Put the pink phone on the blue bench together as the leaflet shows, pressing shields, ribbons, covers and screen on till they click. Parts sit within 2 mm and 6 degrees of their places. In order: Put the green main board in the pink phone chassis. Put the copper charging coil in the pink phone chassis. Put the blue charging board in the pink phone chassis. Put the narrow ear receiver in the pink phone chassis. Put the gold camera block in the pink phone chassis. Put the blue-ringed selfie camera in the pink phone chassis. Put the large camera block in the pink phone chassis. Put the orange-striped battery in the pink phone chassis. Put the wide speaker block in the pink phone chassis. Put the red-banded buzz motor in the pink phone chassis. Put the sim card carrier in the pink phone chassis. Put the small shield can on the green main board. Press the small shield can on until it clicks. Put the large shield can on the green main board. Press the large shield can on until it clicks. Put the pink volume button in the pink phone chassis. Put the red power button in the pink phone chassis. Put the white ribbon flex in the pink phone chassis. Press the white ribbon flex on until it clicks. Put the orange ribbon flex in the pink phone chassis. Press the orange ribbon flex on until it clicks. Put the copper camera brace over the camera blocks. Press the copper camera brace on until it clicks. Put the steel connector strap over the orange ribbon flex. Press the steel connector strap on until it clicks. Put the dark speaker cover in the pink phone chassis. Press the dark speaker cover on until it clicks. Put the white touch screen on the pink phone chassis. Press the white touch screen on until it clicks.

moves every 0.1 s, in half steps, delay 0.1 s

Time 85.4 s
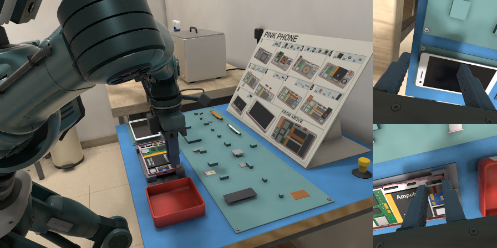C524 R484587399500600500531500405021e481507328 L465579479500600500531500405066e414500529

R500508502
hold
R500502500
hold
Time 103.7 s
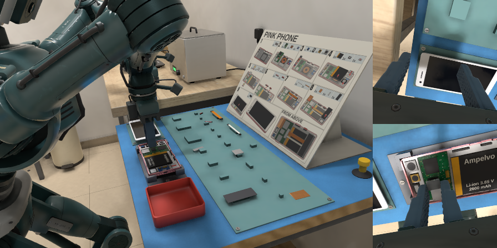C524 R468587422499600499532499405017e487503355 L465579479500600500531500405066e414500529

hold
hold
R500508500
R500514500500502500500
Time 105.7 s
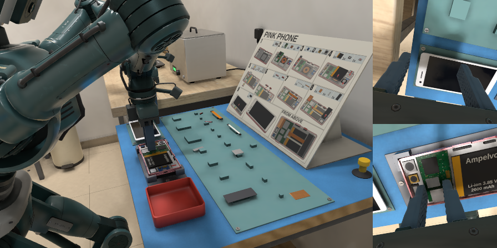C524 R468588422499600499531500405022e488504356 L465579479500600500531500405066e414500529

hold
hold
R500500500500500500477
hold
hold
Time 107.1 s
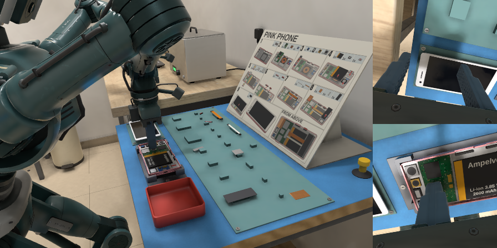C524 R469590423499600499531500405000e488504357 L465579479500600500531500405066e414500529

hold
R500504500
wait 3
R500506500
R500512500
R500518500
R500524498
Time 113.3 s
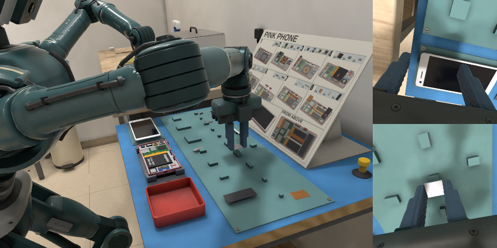C524 R523588414500600500595500530024e493523346 L465579479500600500531500405066e414500529

R432470515
R410476519e490470494
R398486521
R394496523
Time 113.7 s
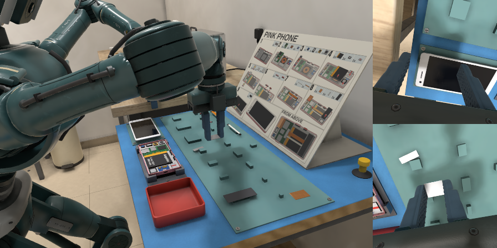C524 R507582417500600500595500530024e491518344 L465579479500600500531500405066e414500529

R396506523500498500500
R400510521
R410516519
R424520517e502490532
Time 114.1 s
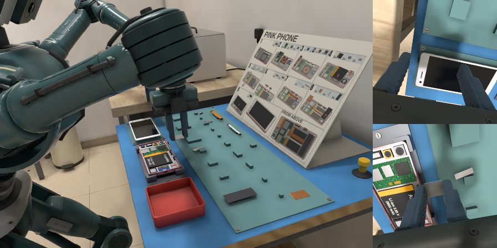C524 R484583421501600499595500531024e491514347 L465579479500600500531500405066e414500529

R448518513
R472512506
R488508502
hold
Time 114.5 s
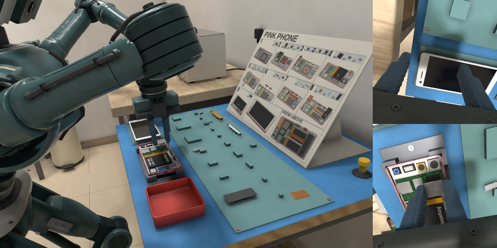C524 R475586423500600499595500531024e492513353 L465579479500600500531500405066e414500529

hold
hold
R500506502
R500512502498498500500
R500512502
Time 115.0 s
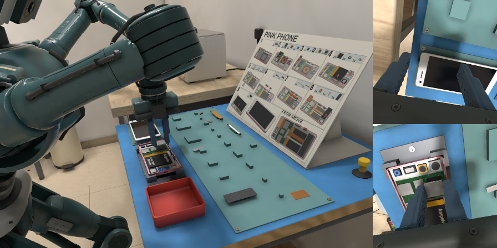C524 R474588424500600499595500531024e492514353 L465579479500600500531500405066e414500529

R500508502
hold
R502502500
hold
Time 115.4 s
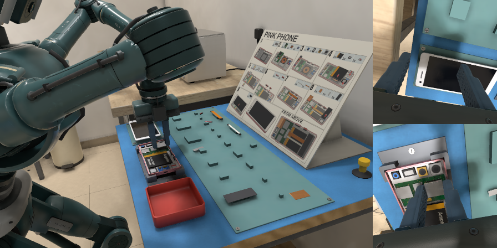C524 R475589424500600498595501532024e492514354 L465579479500600500531500405066e414500529

hold
hold
R500500500500500500510
R500500500500500500505
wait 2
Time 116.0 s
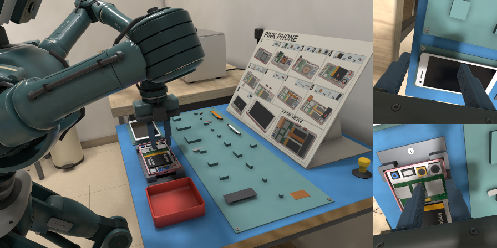C524 R475589424500600499595501532029e492514354 L465579479500600500531500405066e414500529

R500498502
R500494502
R500490500
R500486498
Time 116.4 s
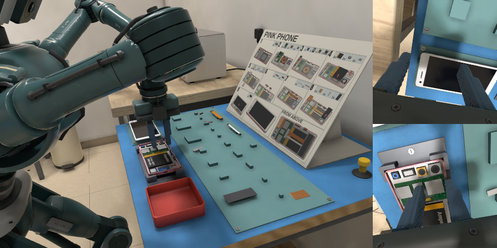C524 R475588424500600498595501532029e492514354 L465579479500600500531500405066e414500529

R500488500
R500494500
hold
hold
R500500500500500502471
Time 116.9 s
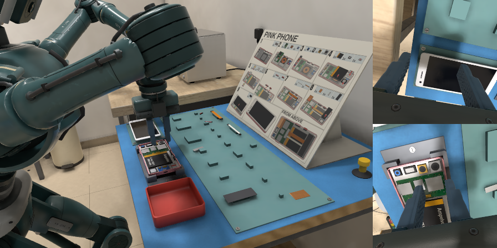C524 R475586424500600499595501532029e492513354 L465579479500600500531500405066e414500529

hold
R500500500500500500500
hold
hold
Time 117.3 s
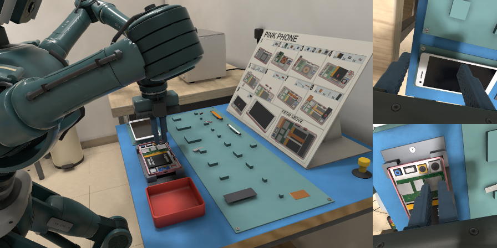C524 R475586424499600499595501532005e492514354 L465579479500600500531500405066e414500529

hold
R500506500
R500516498
R500520498500502500500
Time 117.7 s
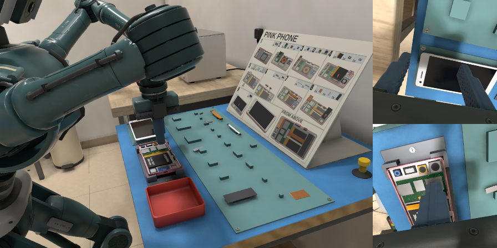C524 R475587424499600499595501532000e492514354 L465579479500600500531500405066e414500529

R500516498
R500510500
R500504500
hold
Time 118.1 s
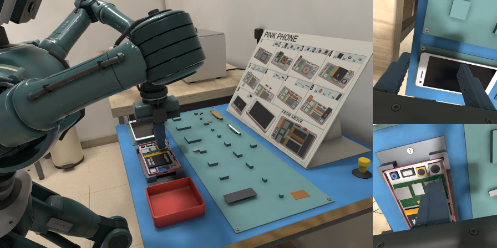C524 R475590424499600499595501531000e492515354 L465579479500600500531500405066e414500529

hold
R500504500500502500500
R500504502500504500500
hold
R500506500500496500500
R500512500
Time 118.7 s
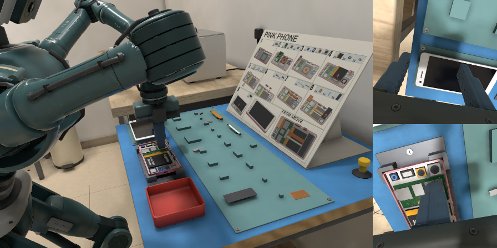C524 R475590424500600499595501530000e492515354 L465579479500600500531500405066e414500529

R500518500
R500524500
R500526500
hold
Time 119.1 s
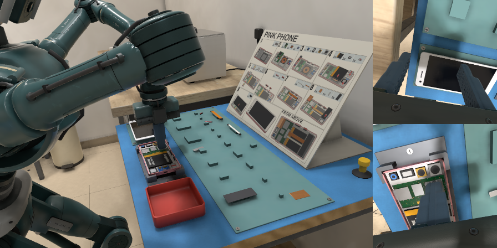C524 R475590424500600499595500531000e493516354 L465578479500600500531500405066e414500529

hold
R500516500
R500506500
R498504500
hold
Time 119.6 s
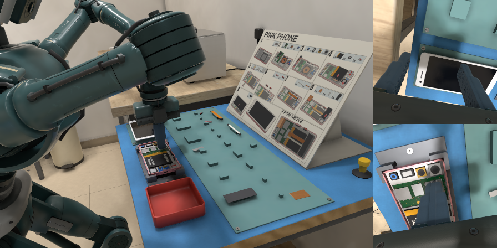C524 R475590424500600499595501531000e493516354 L465579479500600500531500405066e414500529

hold
hold
R500498500 L510500498500506500460
R500494500 L524502496500510500460
R500488502 L542502492500518500460
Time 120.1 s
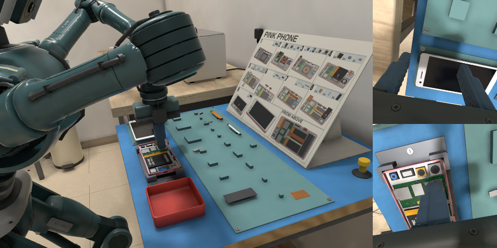C524 R475590424500600499595501531000e493516354 L466579479500600500530500404064e415500529

R502484500500502500500e494486498 L558502487500526500464
R518482488500508500500 L574502481500528500500
R536480474500516500525 L582504479500528500500
R556482457500532500500 L586508479500528498500
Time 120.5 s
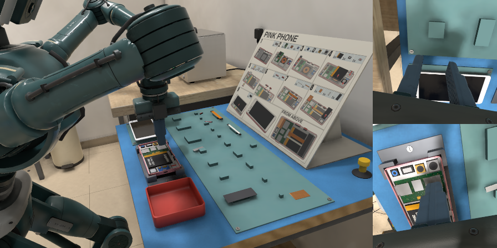C524 R476587423500600499596501529000e492513352 L478579476499600500513500401028e424502524

R569486447500544500500 L584514481500528498500
R577488441500548500500 L584518481500528498500
R577492441500548500500 L580522481502528500500
R579496441500550498500e484504452 L570528485502528500500
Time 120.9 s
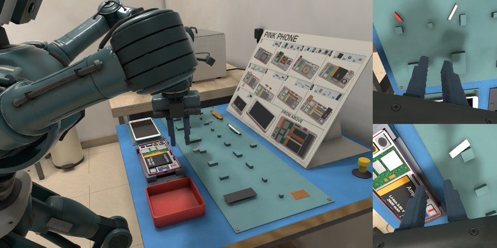C524 R490583412499600499600501500025e489514339 L496582471500600499491499400019e438508515

R579498441500550498500e484502460 L558530487500526498500
R579498441500550498500 L540522492500518498500
R579502441500550500500 L522514496500510498500
R577504443500548500500 L510506498
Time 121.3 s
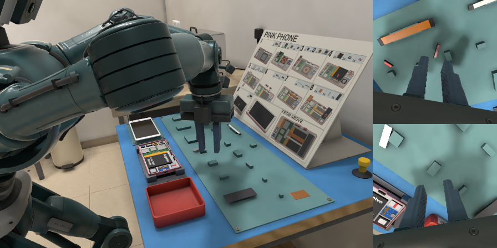C524 R510583398500600500591500458025e485517327 L509588468499600500472500404019e447516507

R575504443500548498500 L502502500
R577506441500548498500
R579508441500548500500
R577512443500548500500e504504504
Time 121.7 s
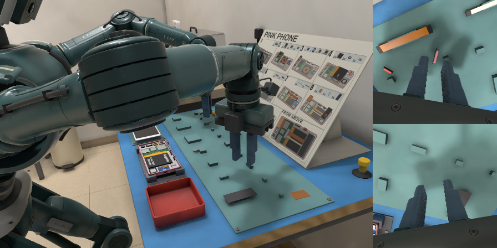C524 R525583387500600501572501431025e484519324 L510588467500600500471500404019e448516507

R575514443498548498500e506504508
R567512451498546498500
R556514459500544498500
R538512472500532498500
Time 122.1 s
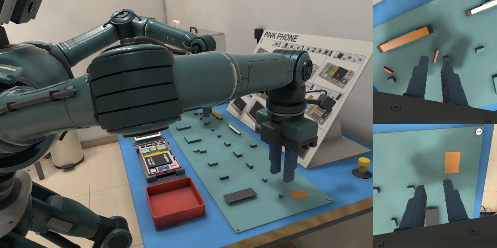C524 R542586375499600500542501409025e486521326 L510588467500600500472500404019e448516507

R522508484500518498500
R510504494
R504500498500502500500
hold
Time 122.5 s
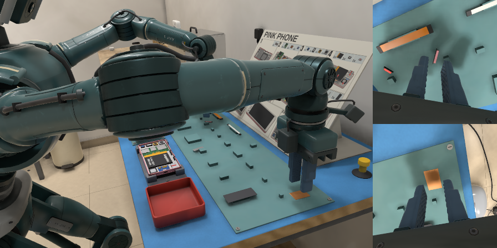C524 R548588370500600501527501404025e487523327 L510588468500600500472500404019e448516507

hold
hold
hold
L500500500500502500481
hold
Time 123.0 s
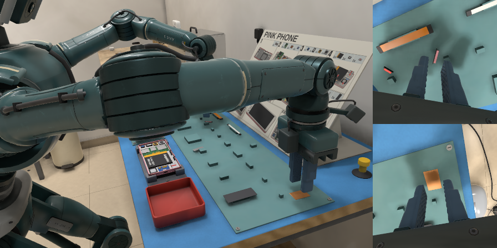C524 R548588370500600501526501404025e487523327 L510588468500600500472500404019e448516507

hold
hold
L500510500
L500526498
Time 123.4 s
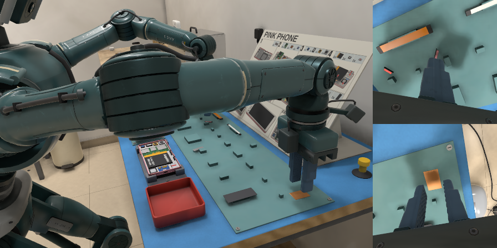C524 R548588370500600501526501404025e487523327 L510588468500600500471500404000e448516507

L500530498498498500500
L500520498
L500508500500500500500
L500504500
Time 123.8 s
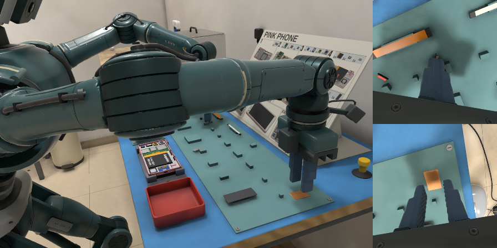C524 R548588370500600501526501404025e487523327 L510593467500600499472499404000e448518507

L498504500
L494502502
L488502502
L482502504
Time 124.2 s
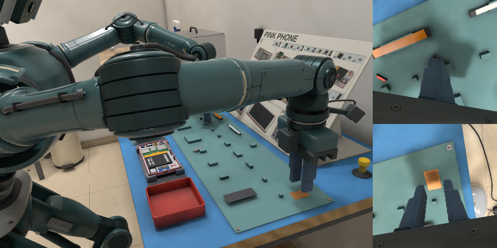C524 R548588370500600501526501404025e487523327 L509593467500600499471499404000e448518508

L478502504
L478502506
L482502504e490490508
L488502504e494492504
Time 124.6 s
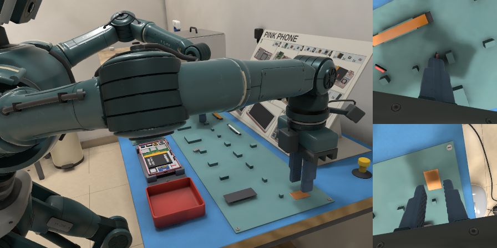C524 R548588370500600501526501404025e487523327 L505593468500600499471499404000e446517510

L494502502e498496502
hold
L500500500
L500494500
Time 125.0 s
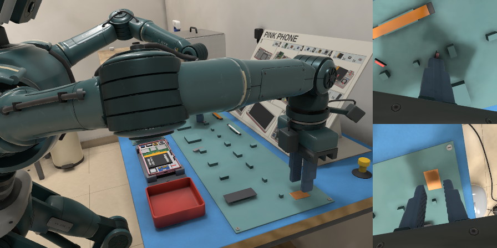C524 R548588370500600501526501404025e487523327 L504593469500600499471499404000e445515511

L496486500
L490478502
L486478504
L486482504
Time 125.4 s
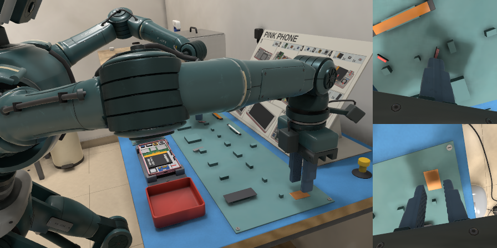C524 R548588370500600501526501404025e487523327 L502591469500600499471499404000e444514512

L490488504
L494494502
hold
hold
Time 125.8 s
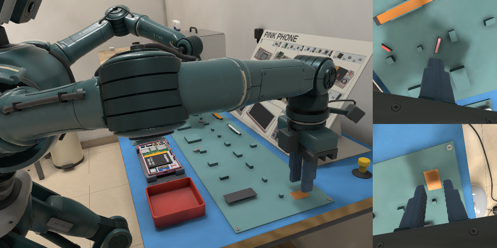C524 R548588370500600501526501404025e487523327 L500588470500600499471499404000e442512514

L500500500500512500513
L502500500500528500500
L502500500500550502500
L502500500500568502500
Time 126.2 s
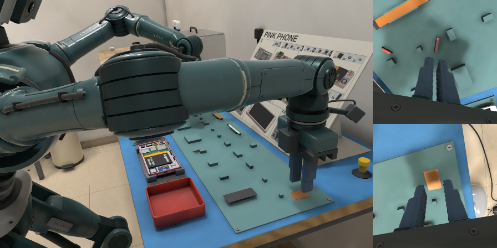C524 R548588370500600501526501404025e487523327 L500588470500600499462499408011e442513514

L504500500500576500500
L504500498500576500500
L504498498500578500500
L504498500502580500500e504506498
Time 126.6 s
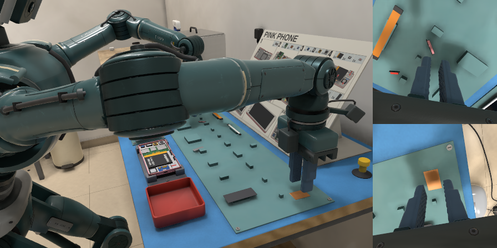C524 R548588370500600501526501404025e487523327 L501588470499600499419499441013e443516515

L504500500502578502500
L504500500500578502500
L504500500500576500500
L504500500500576500500
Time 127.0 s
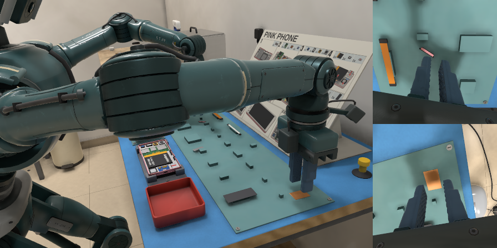C524 R548588370500600501526501404025e487523327 L502587469499600500400499498013e443518515

L504500498500578502500
L504500500502576500500
L504500500502578500500e502504498
L504502500500578502500
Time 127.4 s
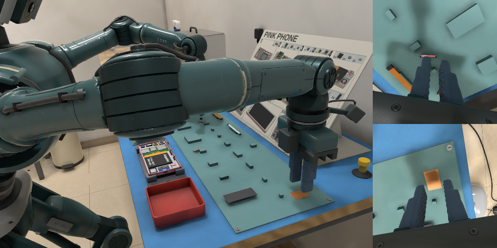C524 R548588370500600501526501404025e487523327 L503587469499600500416499554013e444521515

L504500498500578502500
L504502500500578500500
L504502500500578500500
L504502500502576500500
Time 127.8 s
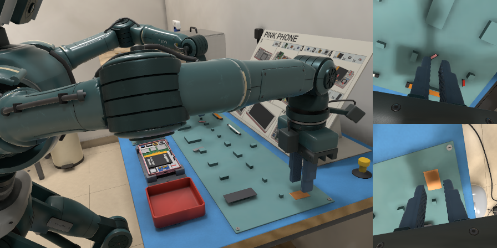C524 R548588370500600501526501404025e487523327 L504588469500600501467499594013e445524515

L504500498502574500500e502502498
L502502498500570502500
L502502500500550502500
L500502500500530500500
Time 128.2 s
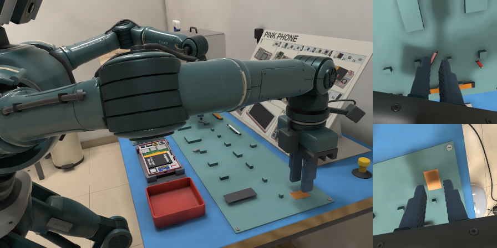C524 R548588370500600501526501404025e487523327 L504588469500600501515499599013e445525515

L500500500500514500500
hold
hold
L500512498
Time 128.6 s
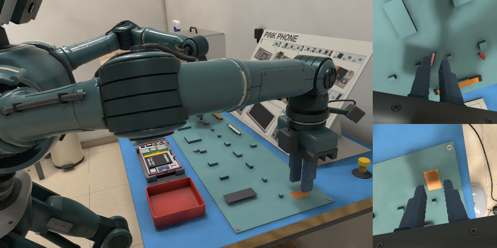C524 R548588370500600501526501404025e487523327 L504588469500600501529499596013e445525515

L502524498
L502524498
L500518498498500502500
L500512498
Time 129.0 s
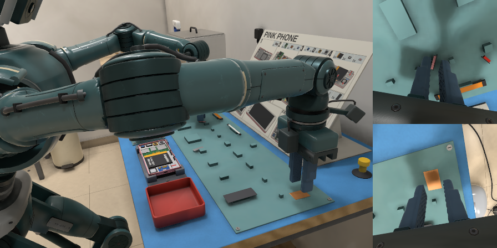C524 R548588370500600501526501404025e487523327 L505592469500600501529499596013e446527515

L500508500
L500504500
hold
hold
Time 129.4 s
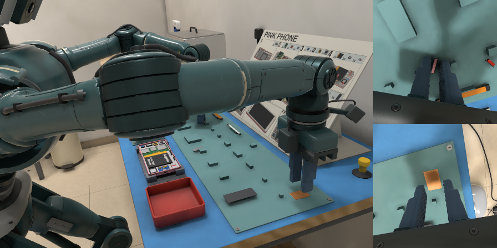C524 R548588370500600501526501404025e487523327 L505594468499600500529500596013e446528515

L500500500500500500495
hold
L500500500500500500497
hold
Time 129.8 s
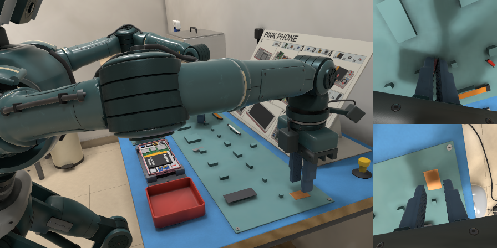C524 R548588370500600501526501404025e487523327 L505594468499600500529500596006e446528515

hold
hold
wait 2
L500490500
L500480500
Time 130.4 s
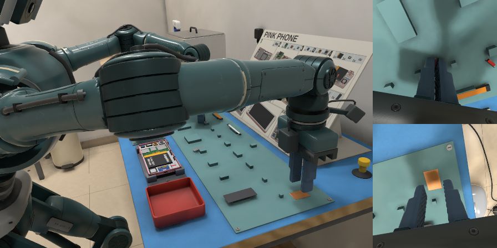C524 R548588370500600501526501404025e487523327 L505594468499600500529500596003e446528515

L500472500
L500470498500498500500
L496472488500488500500
L490474474500474500500
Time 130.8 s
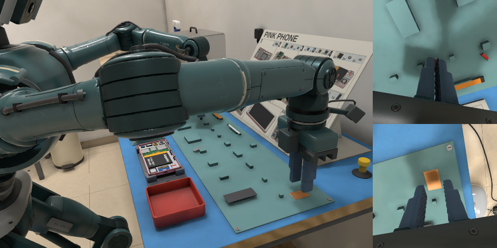C524 R548588370500600501526501404025e487523327 L505588468499600500527501596003e446526515

L482478456500452500500e506472482
L475480440500434500500
L473484432500426500500
L475490432500426500500
